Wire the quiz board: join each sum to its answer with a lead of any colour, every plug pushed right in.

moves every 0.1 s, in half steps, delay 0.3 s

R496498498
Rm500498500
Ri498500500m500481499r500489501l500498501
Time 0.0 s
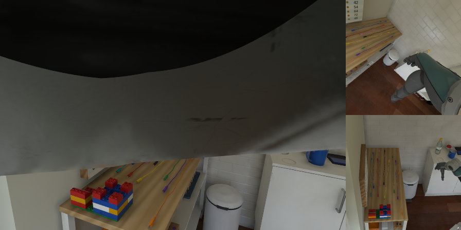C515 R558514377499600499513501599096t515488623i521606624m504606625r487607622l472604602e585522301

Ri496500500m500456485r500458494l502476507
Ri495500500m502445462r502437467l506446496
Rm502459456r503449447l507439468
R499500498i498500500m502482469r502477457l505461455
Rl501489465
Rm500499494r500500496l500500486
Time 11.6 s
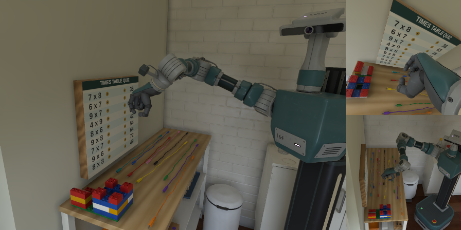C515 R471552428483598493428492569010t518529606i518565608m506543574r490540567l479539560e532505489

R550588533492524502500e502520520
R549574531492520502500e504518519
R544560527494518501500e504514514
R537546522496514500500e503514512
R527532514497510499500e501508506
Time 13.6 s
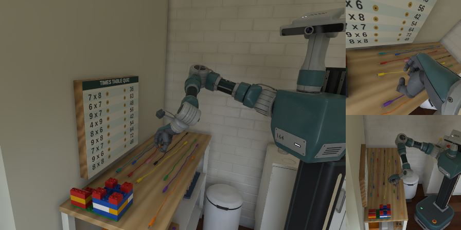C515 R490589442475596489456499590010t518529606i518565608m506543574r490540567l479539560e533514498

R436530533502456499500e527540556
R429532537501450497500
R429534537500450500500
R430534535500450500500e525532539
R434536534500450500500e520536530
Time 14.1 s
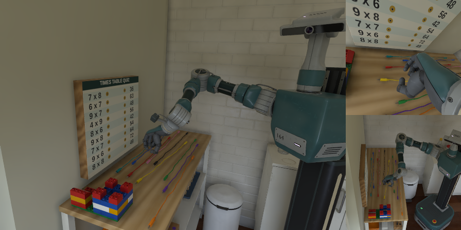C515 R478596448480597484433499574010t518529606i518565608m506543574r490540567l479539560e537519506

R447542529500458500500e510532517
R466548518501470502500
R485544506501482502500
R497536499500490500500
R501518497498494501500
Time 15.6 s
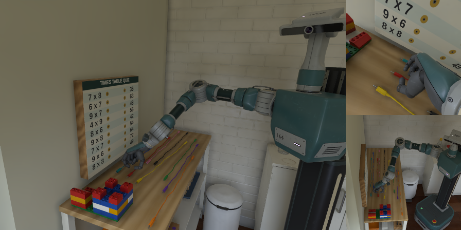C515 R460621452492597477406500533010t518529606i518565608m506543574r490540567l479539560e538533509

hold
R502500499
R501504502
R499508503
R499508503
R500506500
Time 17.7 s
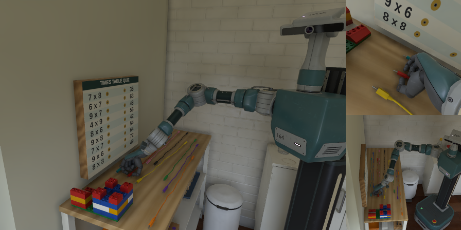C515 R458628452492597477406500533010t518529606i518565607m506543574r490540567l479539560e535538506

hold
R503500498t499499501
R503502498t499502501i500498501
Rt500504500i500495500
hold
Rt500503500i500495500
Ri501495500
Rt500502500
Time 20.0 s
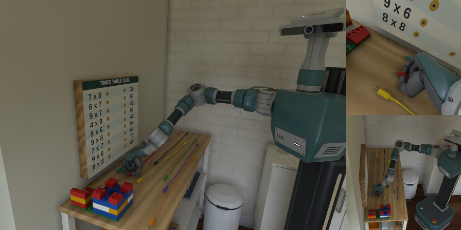C515 R458626452492597476407501536000t517536606i519556608m506543565r490540558l479540553e536538506

R525444432482532497500m500501499r500501499l500501499
R531450412482532497500t501504498i500496498r499502500e476484463
R535454402482532497500m500501500
R536454400482534497500t501505497i501495497
R537452401481534495500t501504498i501496498
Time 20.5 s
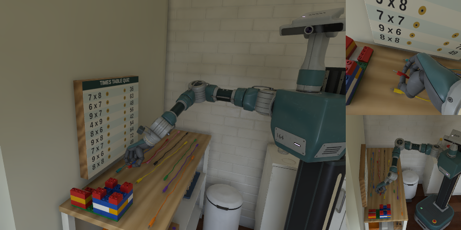C515 R462611441486592464419510558000t518535606i519556608m506544563r490542556l478542550e536534507

R535458410481532495500t500502500i500498499l500500501
R529462420482532497500m500499501r500500501
R522470438482534497500m500499502r500499501l501499502
R514476457479534496500t501504499i501497499r500499502
R505486481479534496500m500500502
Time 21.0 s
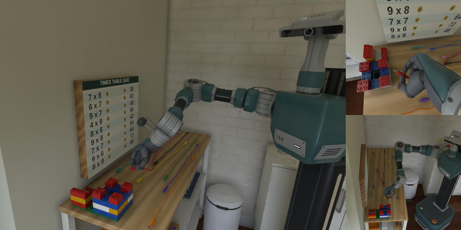C515 R471599415476586455441524577001t518535606i519556608m506545563r490543556l478542551e528531492

R498492501481534495500
R490502522482532497500
R481508542480532498500e509512527
R472516566480534498500e517510544
R466522583480534498500
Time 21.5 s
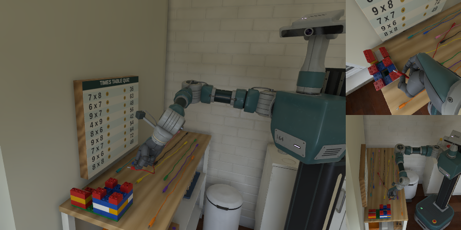C515 R472594408463578449469541586000t518536606i519556608m506544565r490542558l478541552e525531485

R460528593481534495500
R458528597481534495500
R458528594480534498500
R457530588483532499500i500495497l500500501
R452530568485530498500t500502499i500496498
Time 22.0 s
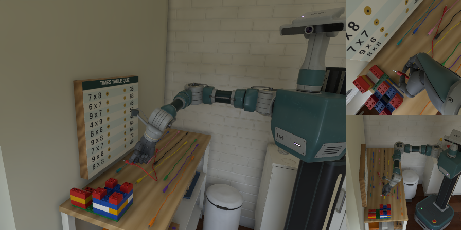C515 R461600429449570450498557582000t518536606i519556608m506544566r490542558l478541552e530535497

R450532546485526498500
R457528526488520500500t500503498
R469518514493514500500t500504498i501495497l501500500
R484506505i501496497m500500499r500500499l501500499
Rt500503499i501496498
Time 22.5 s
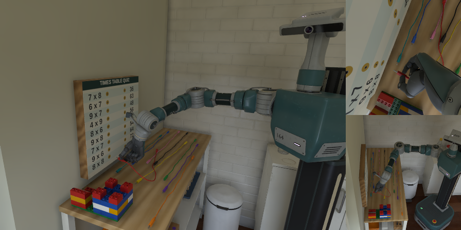C515 R448608448438564455521569569000t518535607i519556608m506544566r490542559l478541553e534541503

Rm500500501
Rm500500501l500500501
R500498500r500500501
R490498503501498502500
R484498507500498504500
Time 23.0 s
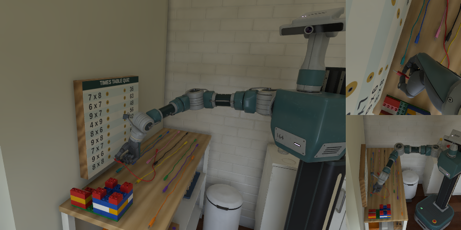C515 R445610449436563456524571567000t518535607i519556608m506544565r490542558l479541552e532543501

R484498507500498504500
R490498503
R494498501
R496498500
R497498499
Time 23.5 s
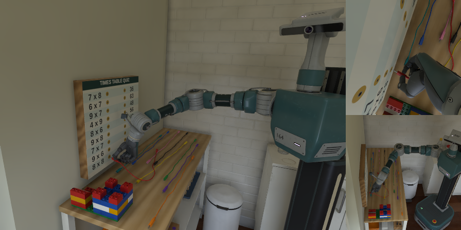C515 R441610451435562455521571567000t518535607i519556608m506544566r490542559l478541553e532543500

R498498501
R499496503501502502500
R502494503501504502500
R503492505502506503500
R501492506
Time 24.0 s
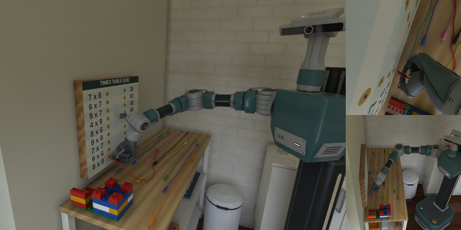C515 R440610451435562455521571567000t518535607i519556608m506544566r490542559l478541553e532543499

R500494504502504503500
R500494504502504503500t501504497
R501496502501504502500t501505497i501495497m500500499r500500499l500500499
Rt501506497i501494497m500500498r500501498l500501498
R502498499t501507497i501494496
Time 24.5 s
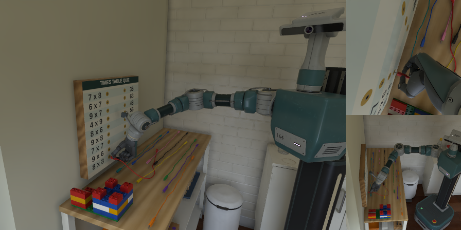C515 R440609453432561459522570568001t517535607i519556608m506544566r490542559l478541553e532543500

Ri501493496m500501498r500501498
Rt502510495i502491494r500500499
R502496499t503517490i503485490m500500501
R500496500t503516491m500499500
R496494500t503519489i503483489
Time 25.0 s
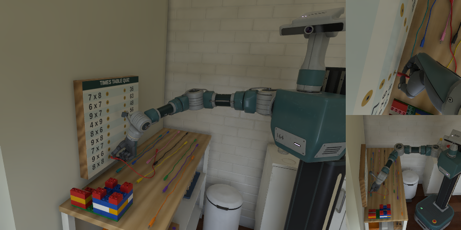C515 R439608453431561460523570567001t517534607i519556608m506545563r490543557l478542551e532543500

R493494500t504521487i504481487m500500499
R491494501t504523484i504479484
R489496502t505525482i506478483
R488496503
R486496504r500500499
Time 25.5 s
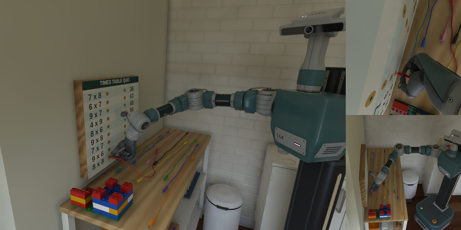C515 R439608454431561460523570567000t517535607i519556608m506544563r490543556l478542551e532543500

R486496504
R490496503
R490496503
hold
hold
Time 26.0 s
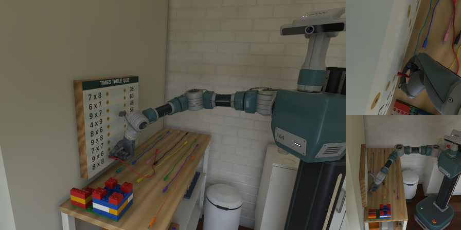C515 R437608454432561460523570567000t516535607i519556608m506545563r490543556l478542551e531543498

R498496501
R503496498
R505496497
Rt504520487i504482488
R505496497t501507496i501493496
Rt500499500i500501500
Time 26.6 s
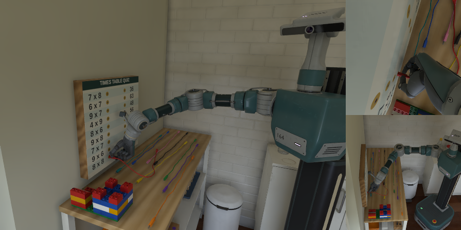C515 R437608454431561460523570567000t516535607i519556608m506545563r490543556l478542551e531543498

Rt500498500
Rt500498500i500502500
Rt500497500i500503500
Rt500494500i499507499m500500502r500499501l500499501
Ri499507499m500499506r500499502l500500503
Rt501497500i499505500m500500506r500498506l501498505
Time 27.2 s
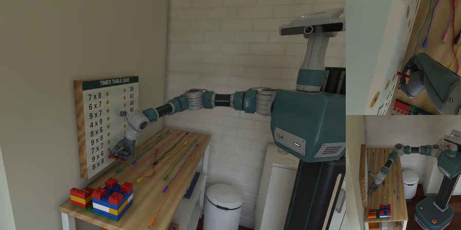C515 R437608454431561460523570567002t516534607i518557608m506545563r490543556l478542551e531543499

Rt501500499m500500506r500499504l501499503
Rm500500506r500497504l501498504
Rr500498503
Rm500500502r500499503l501499503
Rm500500501
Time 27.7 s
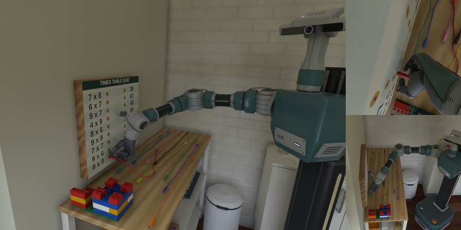C515 R437608454431561460523570567011t517528607i517565608m506544569r490541561l478540556e531543499

Rr500501501
R504496500r500501501
R511488507r500501501
R526480512r500501502l500500501e512484523
R553474508508498498500
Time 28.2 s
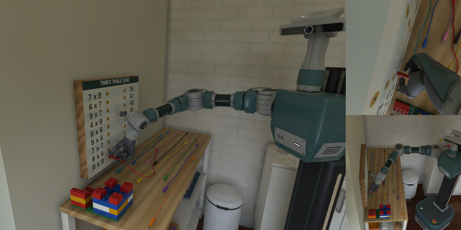C515 R437608454431561460523570567010t517529606i517565608m506544574r490539564l479539559e531543499

R573476501518498492500t500503500i500497500r500500501
R567492502531498486500t500505500i501495500
R546510507542498484500i501494500
R532520511547498481500i501495500
R527524514551498479500
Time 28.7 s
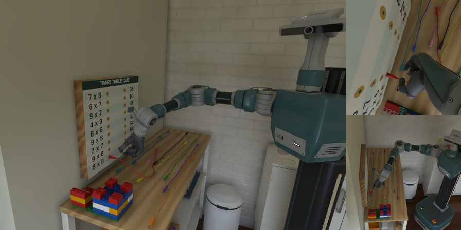C515 R449603456434567465525563574008t517530606i518564608m506544574r490540566l479539560e535539505

R526524517551496479500t500501500
R522526517549496480500t500498500i500499499
R499536517542498484500t500501499i500497498m500500499r500500499l500501499
R477546516532500488500t500501500i499500500m500500501r499500500
R475546513519500493500t500501499i500499499m499500500
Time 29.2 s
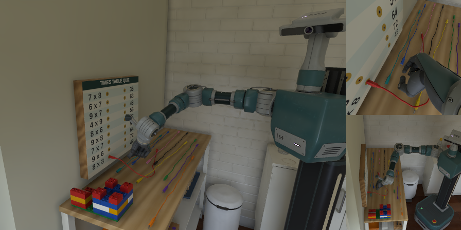C515 R458610461448586497529521593001t517534606i519558608m506544574r490540566l479539560e529538495

R485536506t500501501i500501501m500500501l500500501
R495518503
Ri500501501r501500500
hold
hold
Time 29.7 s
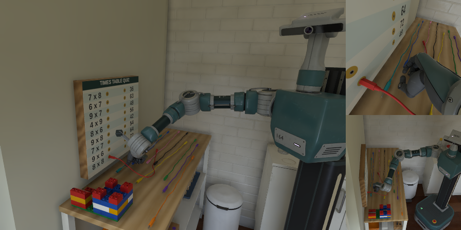C515 R454621465455588514530500596000t517535606i519557608m506543574r489540566l478539560e524544482

R485504509
R466512518
R465516519500498500500
R470514513
R480512510
R487512505
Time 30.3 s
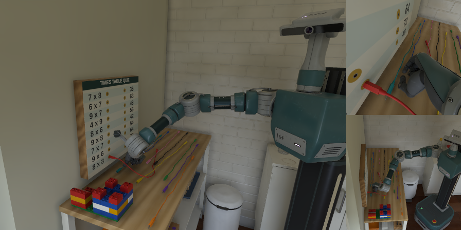C515 R450623468455588514530500595000t517536607i519558608m506543574r490540566l478539560e524546480

R497512502
R503512498
R518512494
R529512490t499500500
R534510487
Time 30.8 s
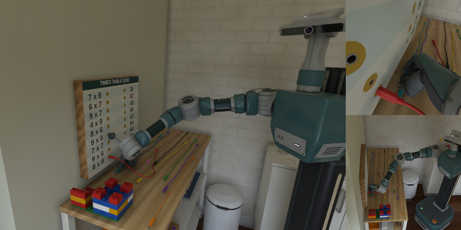C515 R444626470455588514529500596000t518536607i519558608m506543574r490540566l478539560e523549476

R537510485t496499500
R537504487
R538502486t497498501
R538502486
R534500487t496495501i499503500
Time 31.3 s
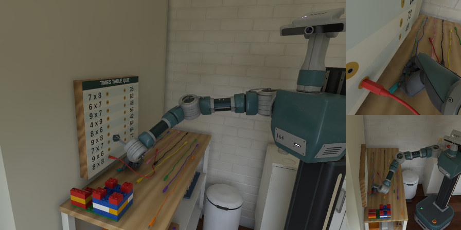C515 R450628468454588513529500596000t519537606i519558608m506543574r490540566l478539560e524549479

R523488491t496490502i499507499
R510476497501496497500t496489502
R502476499502484496500t498491501
R501484502503474493500t502499499i500501500
R501490502502468492500t503503499
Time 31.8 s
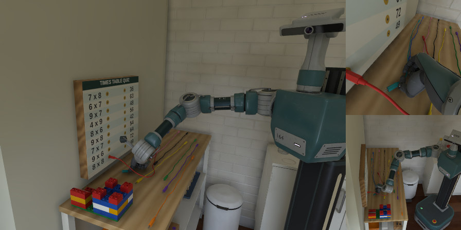C515 R458627465455588513529500596002t518535606i518560608m506544574r490540566l478539560e525547483

R500494500502464492500
R500496500502462492500
R500494500502462492500e512478528
R500494500502464492500
R500496500502464492500
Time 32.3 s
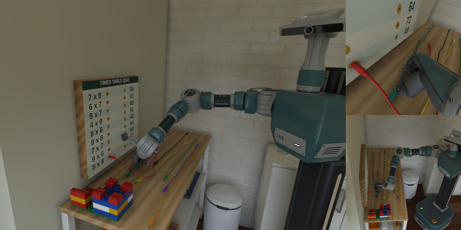C515 R458623465458591505505497600011t517528607i518565607m506544574r490540566l478539560e527543489

R500496500502464492500
R498492501503464493500
R498494501502462492500
R497494499502462492500
R499494498502464492500
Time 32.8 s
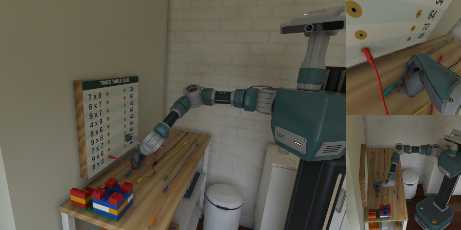C515 R457622465466594493471496596011t517528606i518565607m506544574r490540566l478539560e530538497

R500496500502464492500
R498494501500464493500
R497494499501466495500
R499496498502478496500
hold
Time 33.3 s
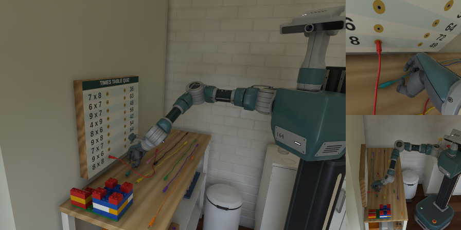C515 R457622465478596485440498580011t517528606i518565607m506544574r490540566l478539560e534535504

hold
R502504476
R499512452
R497516444
R497514453
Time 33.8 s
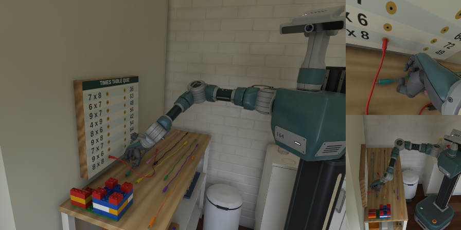C515 R456621465483597483427499569011t517528606i518565607m506544574r490540566l478539560e535534506

R500514472
R502516487
R502516496
R501514497
R502510499
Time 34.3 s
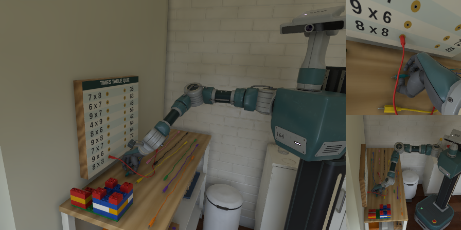C515 R455625453483597483427499569011t517528606i518565607m506544574r490540566l478539560e530537498

hold
R503502501
Rt500501501i500498501
Rt500503501i500496501
R504502502500500500500i500495500
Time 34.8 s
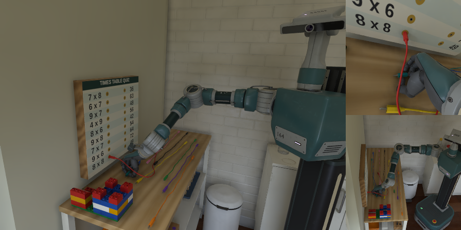C515 R455628453483597483427499569010t518529606i518565607m506544574r490540566l478539560e530539497

Rt500504500i501495500
Ri501495500
Rt500503500i501495500
Rt500502499i500496498m500500499l500500499
Rt501512493i502488492m500500497r500500497l500500497
Rt502520487i504482486l501500497
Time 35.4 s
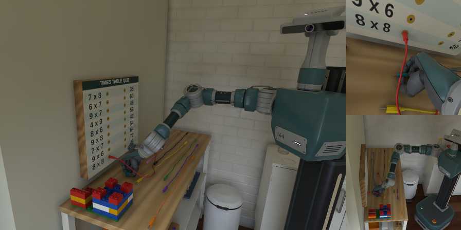C515 R455628453483597482427500568004t518532606i519559608m506544574r490540566l478539560e530539497

Rt502522487i504481487m500500497r500500497
Rt502521488m500500497r500500497l501501498
Rt501516492i503484492m500500497l501501498
R503500501t501514493i503486493m500500497r500500497l500500498
Rt501516490i503484490m500500497r500500497l500500498
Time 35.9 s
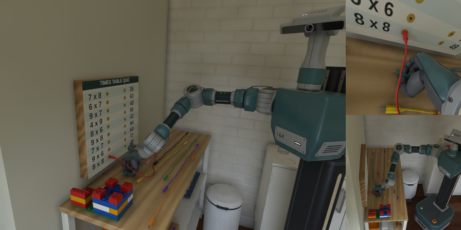C515 R455628453483597483427500569000t519535605i519556606m507544571r491540563l479539557e530539497

Rt501519488i504482488m500500497l500500498
Rt502521486i505480486m500500497r499501497l500501498
Rt502522485i505479485m500500497l500501498
Rm500501498
Rm500501498r500501499l500501498
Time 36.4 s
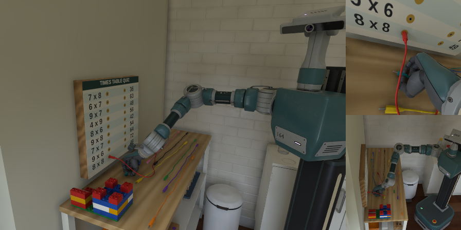C515 R455628453483597483427500569000t519535606i519556607m507544566r491540559l479540554e530539497

R505502501t501520487i504481487
R516500511t501516490i504484490m500501499r500501499
R529496525499502498500t500513492i503487492r500501499
R539476538495508499500t499510494i502489494r500501499
R539452535489516502500t499508496i502491495r500502499
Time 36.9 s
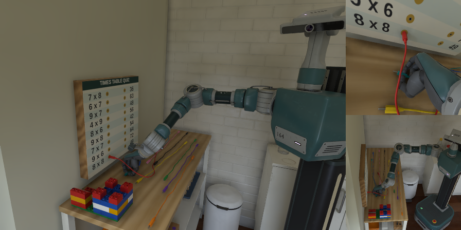C515 R456628453483597483427500568000t519536606i519556607m507545563r490541557l478542551e530539497

R520434495483522503500t499505497i501494496
R496432446479526501500
R478440408481526500500i501493496
R473452393484526500500t500504498i501494497e455484424
R473456388482524501500t500502499i501497498e455488417
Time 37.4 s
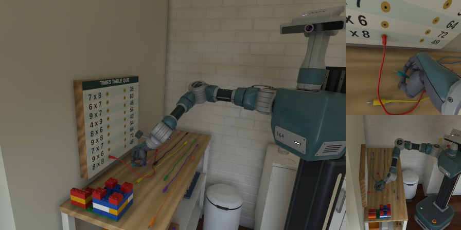C515 R462617457480595476437506577000t518535605i519556608m507545562r490544555l478542550e536535508

R473454388482524501500i501496498e463494418
R474458390482524501500t500503498i501496497e467496413
R473456388482522501500t500504498i501495497
R473454388482522501500i501494496
R476458389484524500500t500505498
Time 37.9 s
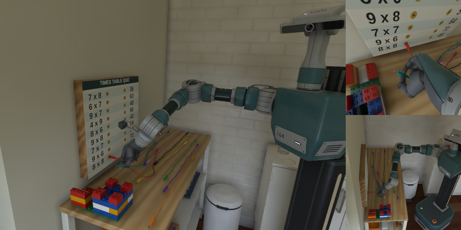C515 R455605428473590466456520588001t518535606i519556608m507545562r490544555l478542550e526531489

R479460398484524500500t500506497i501492496
R486460413482524501500t500506498
R499466452481524504500
R518474494483522503500
R534482545482522501500i501494496
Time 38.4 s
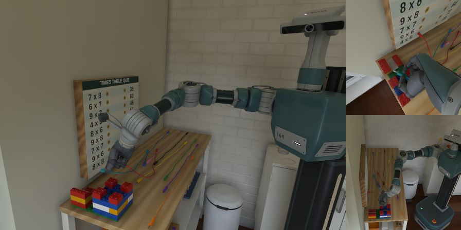C515 R447594399464584459476535591001t518535605i519556608m507545562r490544555l478542550e520531463

R545488580482524501500t500503499i501496498
R542498603482524501500m500499501r500499501l500500501
R530506610483522499500i501495497m500499502
R515516615483522499500t500504498m500500501
R503524615482524501500
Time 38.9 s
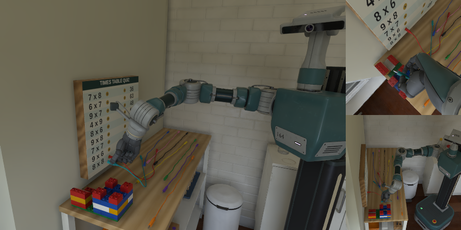C515 R453588407453576455496549587001t518535606i519556608m507545562r490544555l478542550e521529471

R493528614484524500500t500503499i501496498
R483528605483522499500m500500501r500500501l501499501
R468532584484522500500m500499502e523516540
R458532558487520501500r500499502l501499501
R458528532489516502500
